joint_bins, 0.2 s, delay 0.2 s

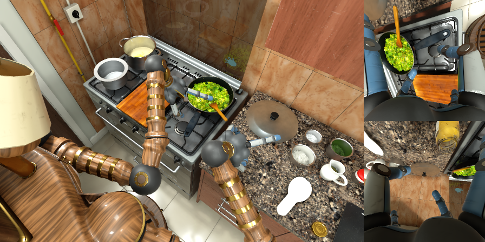R joints 77 79 -63 144 63 -99 10, 587 -373 1137, 67 -11 -73, 56 72 41, 86, tips 0 -60 179, 145 0 157, 0 47 179, -145 0 157. L joints -75 86 68 116 -74 -107 -1, 630 -36 1104, 27 -24 -93, -83 -55 -10, 83, tips 0 57 179, 144 0 160, 0 -45 179, -146 0 157. Torso joints 254. Camera 120 -443 1946, 43 35 -83, 62 -79 -1

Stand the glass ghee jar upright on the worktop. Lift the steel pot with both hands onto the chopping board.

108 131 123 121 123 131 136 63 128 135 127 128 128 128 128 121 127 128 128 128 144 141 136 130 124 135 126 58 128 121 128 128 128 128 128 134 128 128 128 128 129
